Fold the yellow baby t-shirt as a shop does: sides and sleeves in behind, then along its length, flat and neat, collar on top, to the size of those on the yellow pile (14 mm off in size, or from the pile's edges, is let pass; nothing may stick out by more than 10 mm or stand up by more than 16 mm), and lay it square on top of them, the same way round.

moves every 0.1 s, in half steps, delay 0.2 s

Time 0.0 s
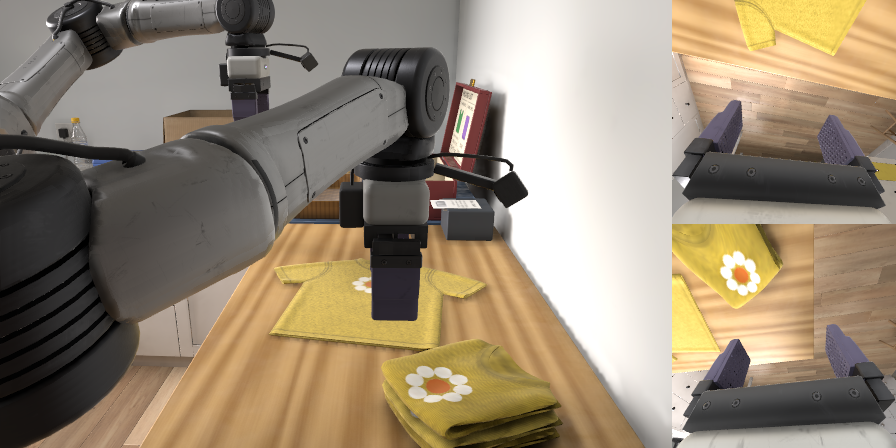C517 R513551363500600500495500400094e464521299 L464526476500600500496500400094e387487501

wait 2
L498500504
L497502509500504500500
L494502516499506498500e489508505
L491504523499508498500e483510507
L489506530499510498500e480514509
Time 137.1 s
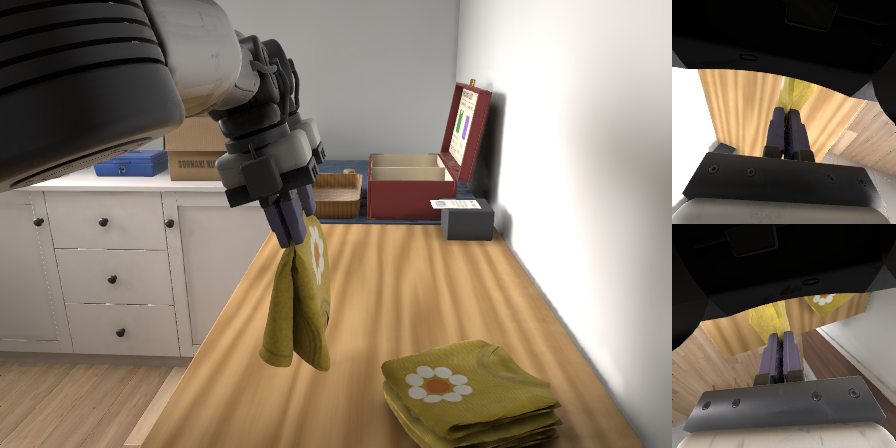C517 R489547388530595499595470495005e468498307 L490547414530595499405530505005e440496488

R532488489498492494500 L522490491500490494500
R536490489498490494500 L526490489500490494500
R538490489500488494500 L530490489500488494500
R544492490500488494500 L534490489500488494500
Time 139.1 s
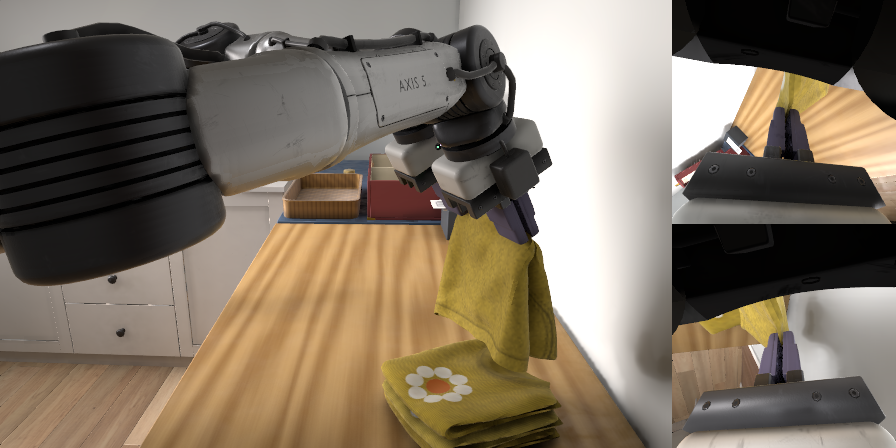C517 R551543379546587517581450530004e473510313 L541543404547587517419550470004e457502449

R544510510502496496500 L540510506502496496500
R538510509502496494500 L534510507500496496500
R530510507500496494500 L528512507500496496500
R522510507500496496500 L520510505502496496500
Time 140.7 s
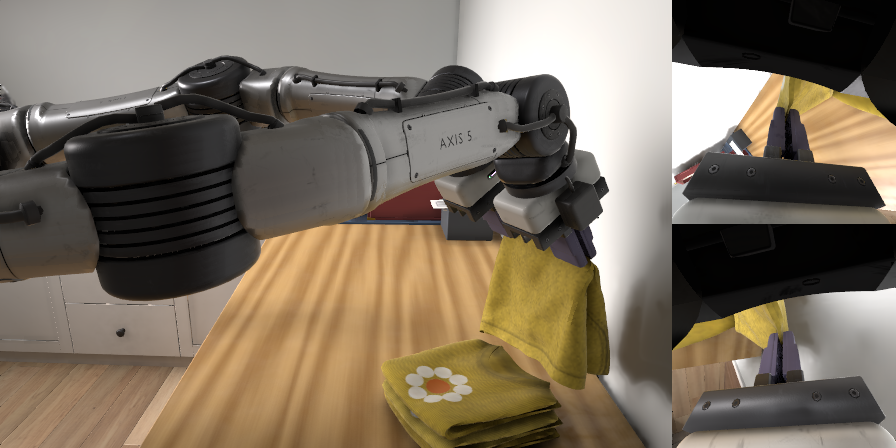C517 R565551383550583522576445533004e475519327 L555551407551583522424555466004e460512437

L500504500
R500504500 L500504500
hold
L500502500
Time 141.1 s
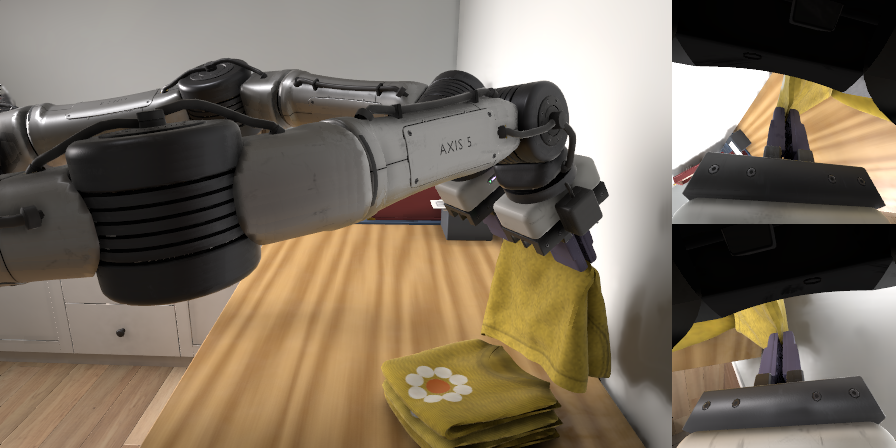C517 R566552383551583522576444533004e475519327 L555552407551583522424556466004e460513437

L500502500500500498500
hold
R500500500
hold
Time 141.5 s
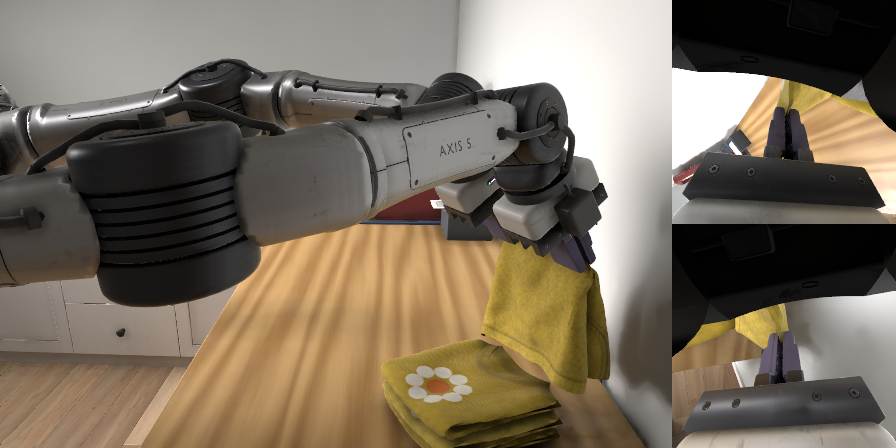C517 R566552383551583522576444533004e475520327 L555553407552583522424556466004e460513438

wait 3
R500502500
L500502500
R500504500 L500504500
R500504500 L500506500
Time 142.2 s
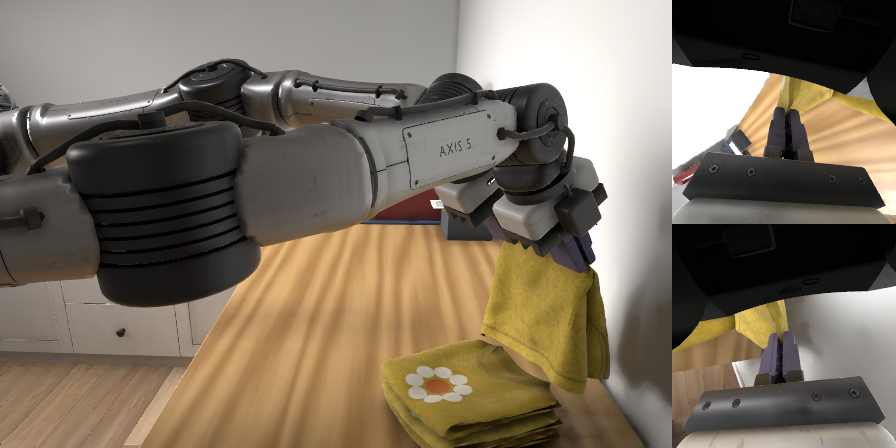C517 R565553383551583522576444533004e475520326 L555553407552583522424556466004e460513438

R500506500 L500506500
R500506500 L500506500
R500508500500500498500 L500506500502500498500
R500508498e500494494 L498508500
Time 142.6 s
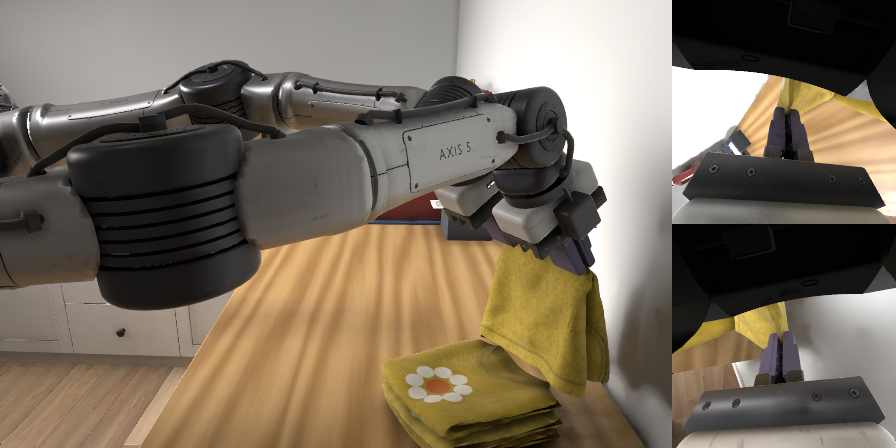C517 R565554383551583522576444533004e475520326 L555554407552583522424556466004e460514438

R498508498502498498500e502496490 L498508500
R498508498 L498508500
R498510498 L498508498e498494500
R496508498500500498500 L494510498500498498500
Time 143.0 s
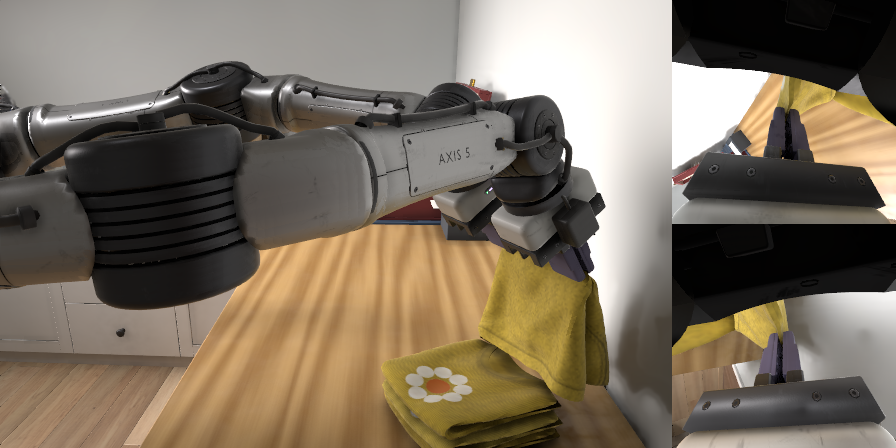C517 R565555383552582523575443533004e475520324 L555555407552582523425557467004e460514439

R490508498500500496500 L490508496502498496500
R484508493 L486506493502500496500
R476506489502500496500 L478504489
R472504487 L472506487500500496500
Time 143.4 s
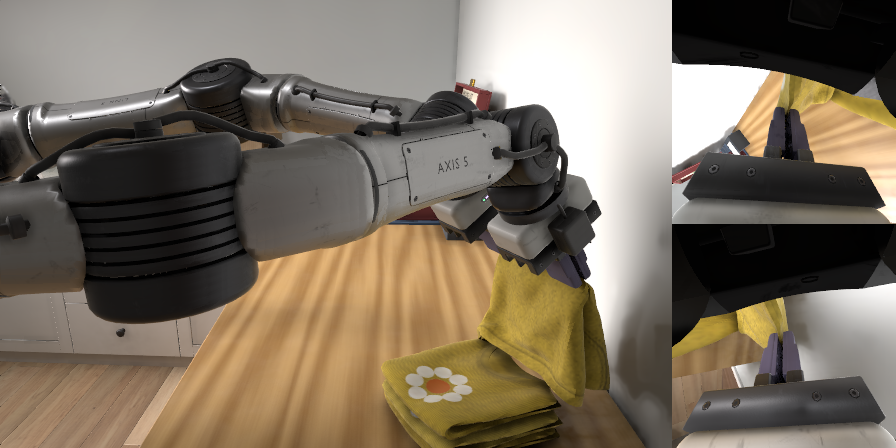C517 R564557383553581523574442533004e475520320 L553557407553581524426558467004e460512441

R469506485502500496500 L466508487
R467508485502500496500 L465508485502500496500
R467510485502500494500 L466508487502500494500
R468510487502500494500 L468510487502500492500
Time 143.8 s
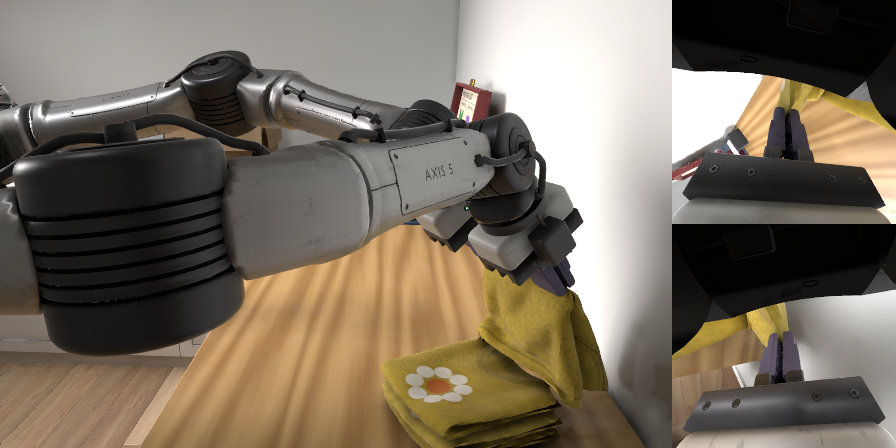C517 R558558380556579524573439532004e474520309 L547559404555580524427560468004e459509445

R468512489504500494500 L470512489504498492500
R470512489504500492500 L470512489504498494500
R472514487504500492500 L470514487504500494500e496488502
R472516487502498492500e491500466 L472514487502500492500e496486500
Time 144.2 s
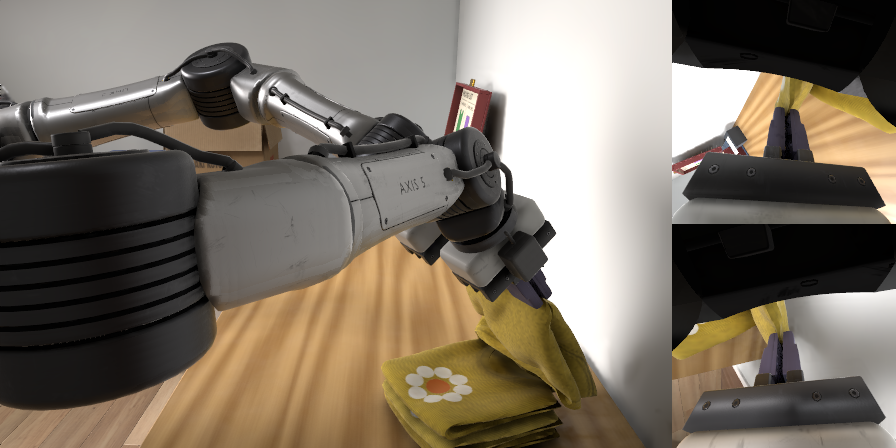C517 R551561377559576526570435530004e472520300 L540561401560576526431565469004e459507448

R472516489502500492500 L474516487502500492500e498492500
R474514489504500492500 L474516489504500492500
R478516489504500492500 L476516491504500492500
R480516489504500490500 L478514489504500490500
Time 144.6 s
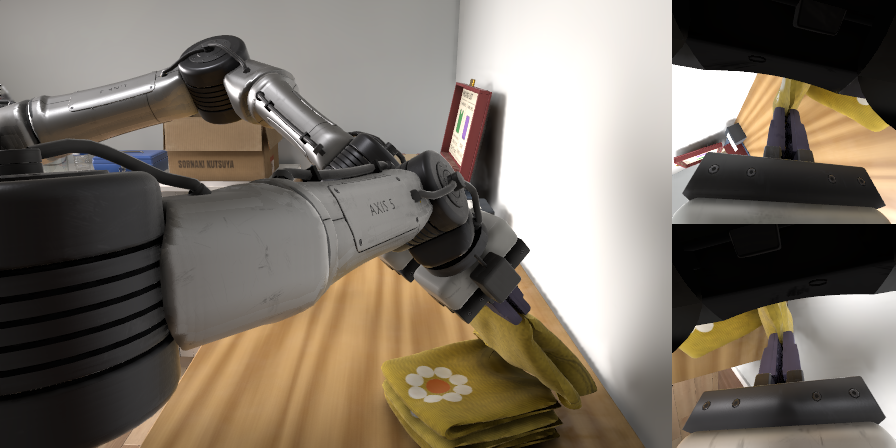C517 R545564375564572528566430529004e470521293 L535564399564572528434569471004e458505448

R480514491504500490500 L480514491504500490500
R482514491504500492500 L482514491504500492500
R484512493502500492500 L484512493502500494500
R486512495502500494500 L486512493502500494500
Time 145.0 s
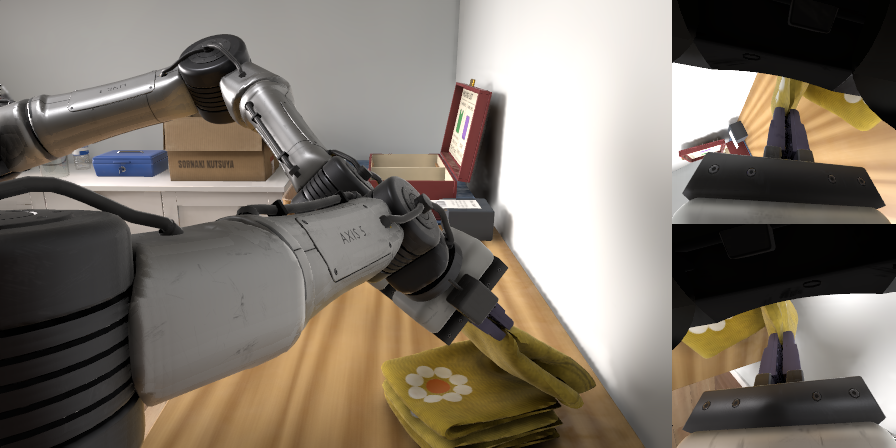C517 R541567372568567530561426527004e469524288 L530567397568567530439575473004e458505447

R488510494502500494500 L488512496502500494500
R490510494502500494500 L490510496502498494500
R490508496 L490508496502500496500
R492508498502500496500 L492508496502500496500
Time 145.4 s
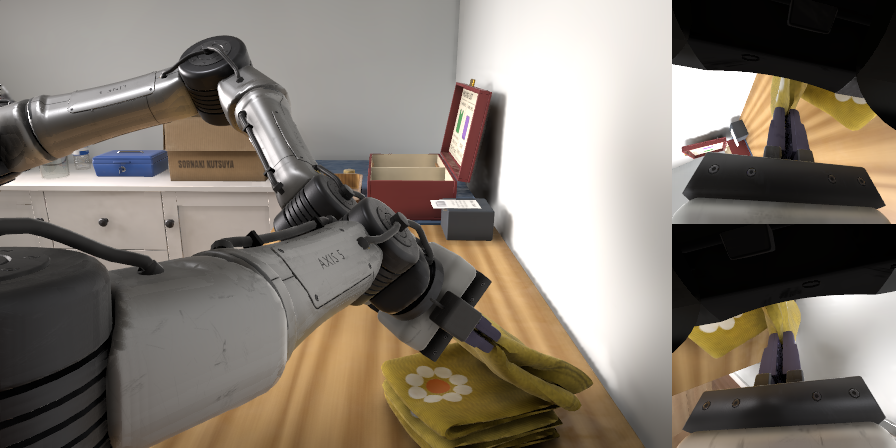C517 R538569371571563531558422525004e468526285 L527569396571563531442577474004e459506446

R494506498 L494506498502500496500
R496506496 L494506496
R496504496502500498500 L496504498502500498500
R496504498 L498504498
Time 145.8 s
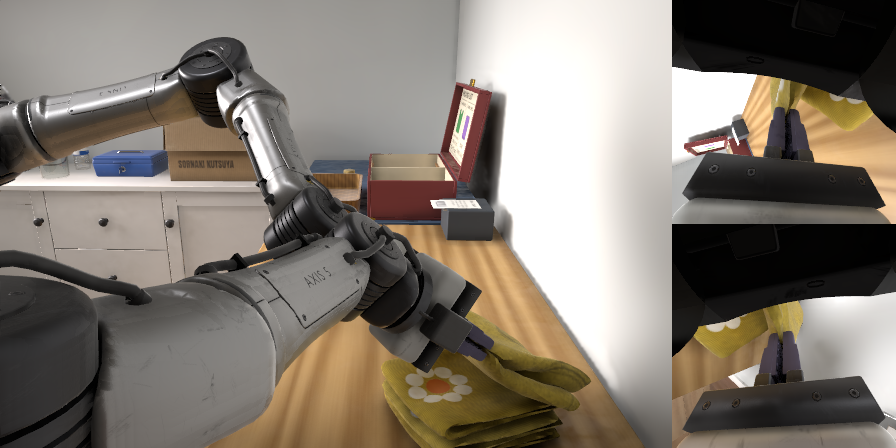C517 R536571371572561532556421525004e467528284 L526571395573561532444579475004e459507445

R498502500500500498500 L498502500500500498500
hold
hold
R500500500
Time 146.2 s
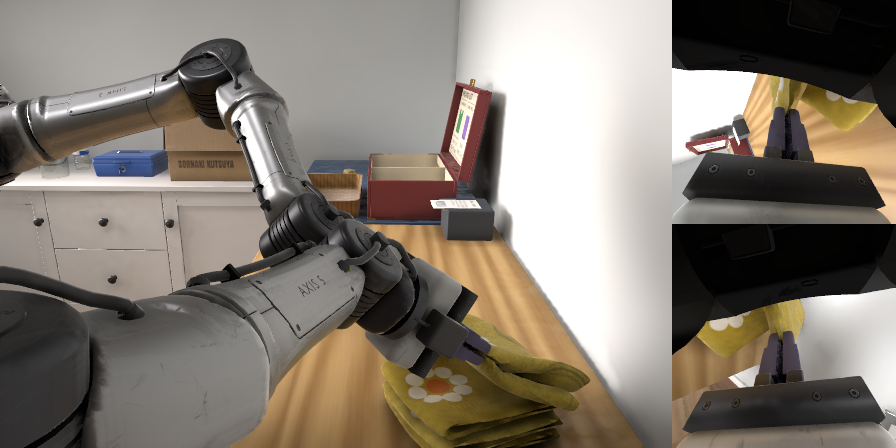C517 R536571370573560532555420524004e467529283 L525571394573560532445580476004e459507445

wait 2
R498502500 L498502498
R496504498502500498500 L498504498500500498500
R496506498502500496500 L496506498502500496500
R494506496 L494506498
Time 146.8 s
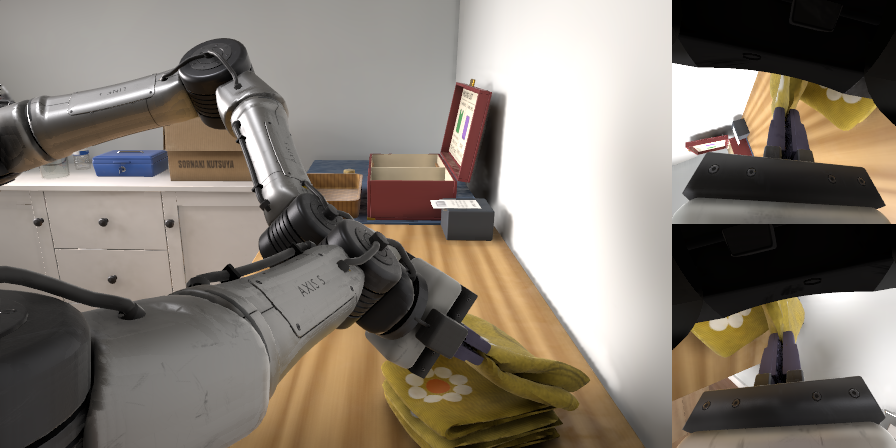C517 R536572370573560532555420524004e466529283 L525572394573560532445580476004e459507445

R494506496502500496500 L492506496502500496500
R492508496502500494500 L492508496502500494500e500500488
R490514494502500492500 L490512494502500494500e500502488
R486516493502500492500 L488514494502500492500e500502488
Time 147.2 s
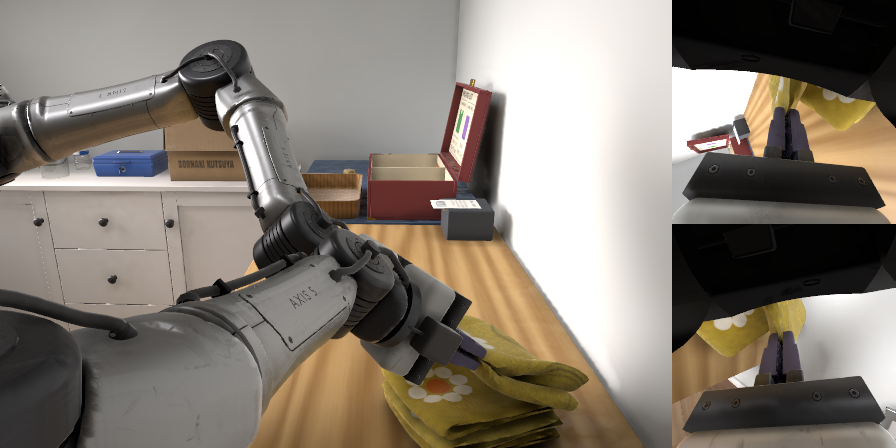C517 R535573369575558533553418523004e466531281 L524573394575558533447582477004e459507443

R486516493504500492500 L486518493504500490500
R486518493504500490500 L486518493504500490500
R488520492504502488500 L486520493504500490500
R486522491504502488500 L486520491504502488500
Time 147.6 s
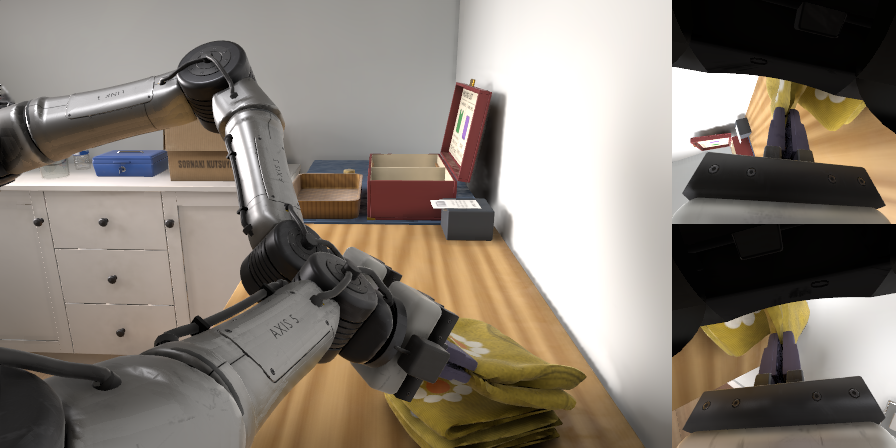C517 R532576368578553534548415521004e464536278 L521576392578552534452585479004e459509441

R488522494504500490500 L488522492506502488500
R488520494504500490500 L490522494504500490500
R490518494504500490500e490524490 L490520496504500490500
R490518496504500490500e490522492 L492518496504500490500e504528494
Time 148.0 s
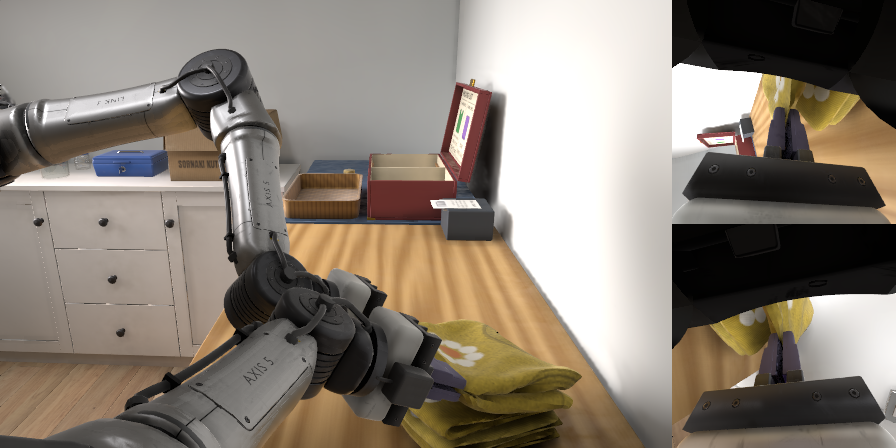C517 R529581367582546535542411518004e462543276 L519581391582545535459589482004e460512437

R492516496504500490500e492522494 L492516496504500492500e506532500
R494516496504500492500 L494514498502500492500e504528500
R496514498504500494500 L496514498502500494500e502520496
R498510498502500494500 L498510498502500494500
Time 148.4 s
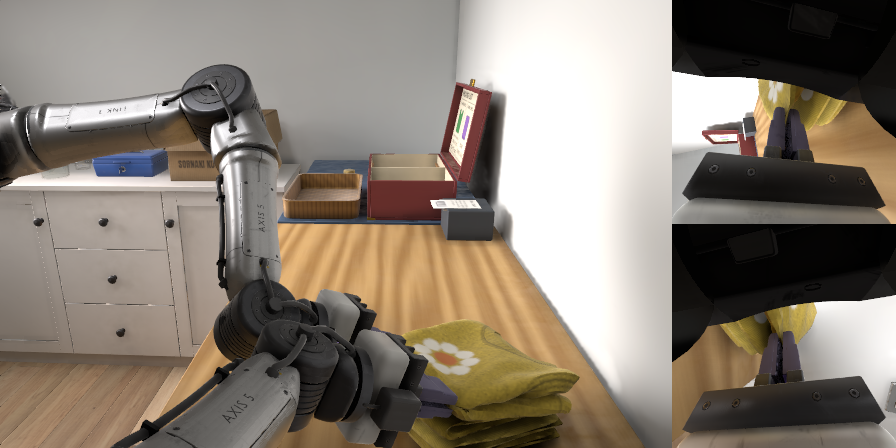C517 R527584366585539536536408515003e460547274 L517584390585539536464592485004e461518436

R498506498 L498508498502500496500
R498506498500502496500 L498506500502500496500
R498506498 L498506500
R498506500502500498500
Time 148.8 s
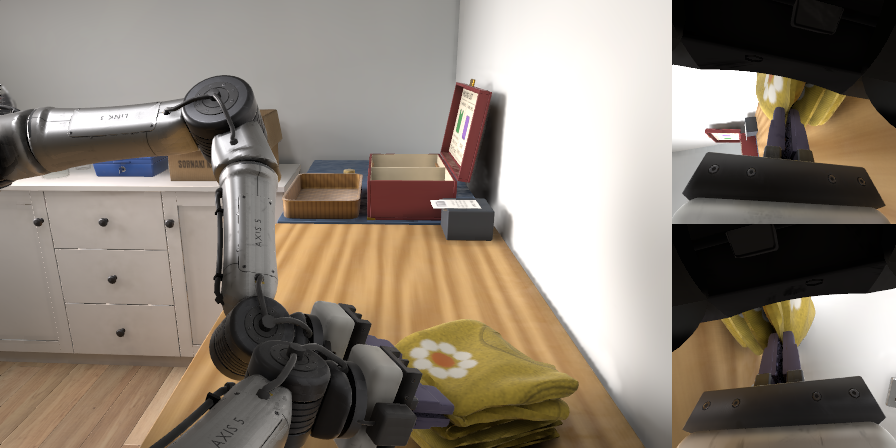C517 R527586365586536537533407514003e459550274 L516586389586535537468594486004e461520435

R500502500
hold
hold
hold
